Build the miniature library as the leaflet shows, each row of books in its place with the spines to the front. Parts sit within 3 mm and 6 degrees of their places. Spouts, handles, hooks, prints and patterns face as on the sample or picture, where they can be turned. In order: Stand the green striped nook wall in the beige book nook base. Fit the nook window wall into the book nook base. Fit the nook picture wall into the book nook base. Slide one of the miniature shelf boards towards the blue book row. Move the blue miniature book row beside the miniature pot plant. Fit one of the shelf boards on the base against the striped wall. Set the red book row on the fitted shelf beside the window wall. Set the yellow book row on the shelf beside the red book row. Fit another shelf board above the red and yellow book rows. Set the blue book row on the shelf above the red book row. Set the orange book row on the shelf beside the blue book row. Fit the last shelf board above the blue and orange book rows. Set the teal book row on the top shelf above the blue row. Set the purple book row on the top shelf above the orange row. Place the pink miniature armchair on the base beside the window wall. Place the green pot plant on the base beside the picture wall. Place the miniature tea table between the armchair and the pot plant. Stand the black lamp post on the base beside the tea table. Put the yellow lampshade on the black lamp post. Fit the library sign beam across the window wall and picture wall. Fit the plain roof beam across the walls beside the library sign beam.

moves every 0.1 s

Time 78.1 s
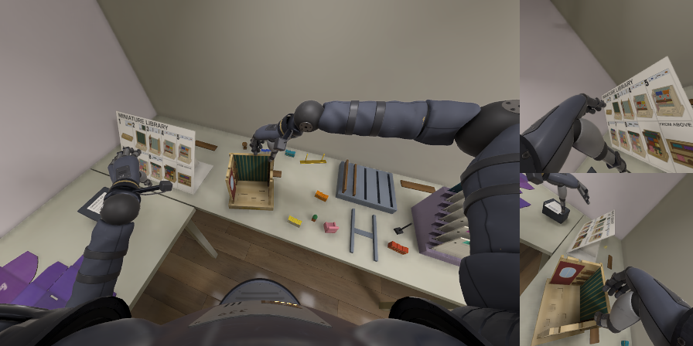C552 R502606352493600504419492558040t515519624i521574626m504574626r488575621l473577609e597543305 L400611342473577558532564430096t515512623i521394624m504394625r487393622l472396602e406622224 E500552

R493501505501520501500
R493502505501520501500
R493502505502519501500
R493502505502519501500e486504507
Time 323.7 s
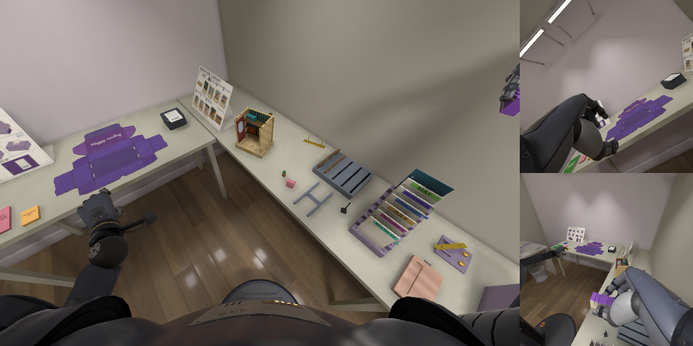C552 R612536320453580463429491570006t516531625i516560626m507545565r490542557l478541552e633546263 L380623317455571554545571445028t514482624i515424626m506456574r490460566l479461560e408614196 E500552

R464474498500483500500e494467509
R462476497500482500500e492469510
R461480495500481500500e490474512
R459487493500481500500e491482512
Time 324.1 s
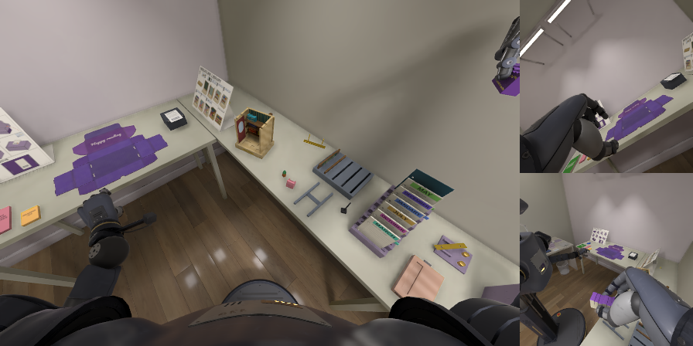C552 R598527319463581454415491552006t516531625i516560626m507545565r490542557l478541552e630534267 L380624317455571554545571445028t514482624i515424626m506456574r490460566l479461560e409614196 E500552

R458496492500481500500e492491513
R461508490500481500500
R465521488499481500500
R472530488499482500500
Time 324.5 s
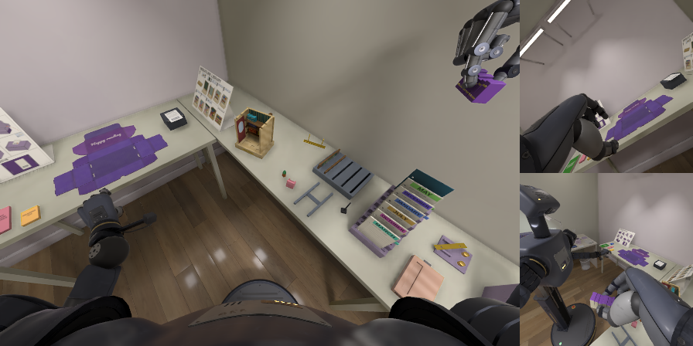C552 R580529314481581444403492522006t516531625i516560626m507545565r490542557l478541552e627533272 L380624317455571554545570445028t514482624i515424626m506456574r490460566l479461560e409614196 E500552

R479536489500482500500
R485540490500481500500
R488542490500481500500e498511507
R490542490500482500500e498510506
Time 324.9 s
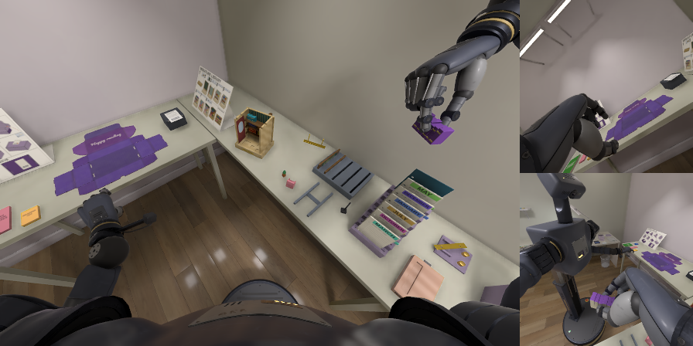C552 R573546309497580441401492493006t516531625i516560626m507545565r490542557l478541552e626538275 L380624317455571554545571445028t514482624i515424626m506456574r490460566l479461560e409614196 E500552

R492542490500482500500e498512506
R493543490500481500500e496513509
R494543490500481500500e495513510
R493542490500481500500e495512509
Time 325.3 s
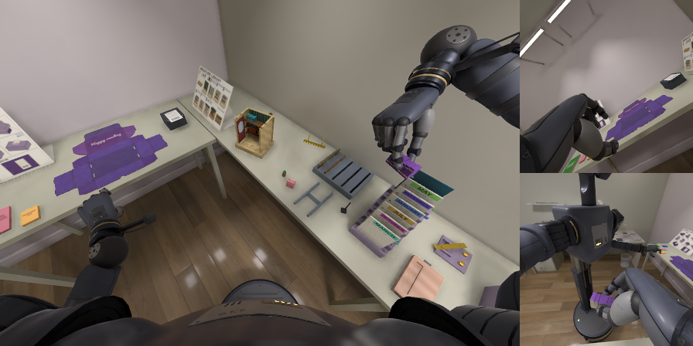C552 R570564305514580442406492466006t516531625i516560626m507545565r490542557l478541552e625543279 L380624317455571554545571445028t514482624i515424626m506456574r490460566l479461560e409614196 E500552

R493542490501481500500
R493542490501482500500
R493543490500482500500
R494543490500481500500
